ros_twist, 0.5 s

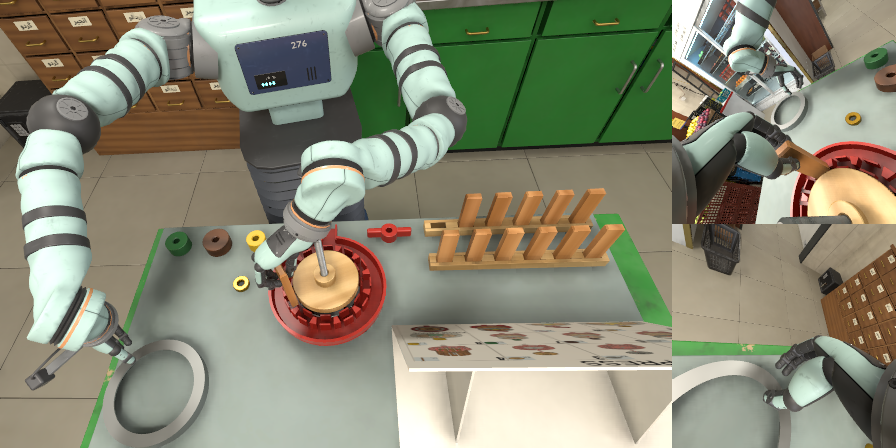R 611 -347 60, 24 17 -96, -78 -55 -29, 31, tips 13 17 105, 20 61 105, 6 61 105. L 581 -57 163, -1 -3 -100, -39 92 -2, 8, tips 12 -29 105, 20 -49 106, 6 -49 106. Base. Camera 892 25 686, -60 2 -80, 15 98 -8

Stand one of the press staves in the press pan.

right_twist: {linear: {x: 0.000, y: 0.000, z: 0.000}, angular: {x: 0.00, y: 0.00, z: 0.00}}
right_gripper: {position: 0.031}
right_thumb: {thumb_x: 0.000, thumb_y: 0.000, thumb_z: 0.000}
right_index: {index_x: 0.000, index_y: 0.000, index_z: 0.000}
right_middle: {middle_x: 0.000, middle_y: 0.000, middle_z: 0.000}
left_twist: {linear: {x: 0.000, y: 0.000, z: -0.026}, angular: {x: 0.00, y: 0.00, z: 0.00}}
left_gripper: {position: 0.000}
left_thumb: {thumb_x: 0.002, thumb_y: -0.001, thumb_z: 0.001}
left_index: {index_x: 0.000, index_y: 0.000, index_z: 0.000}
left_middle: {middle_x: 0.000, middle_y: 0.000, middle_z: 0.000}
cmd_vel: {linear: {x: 0.000, y: 0.000}, angular: {z: 0.000}}
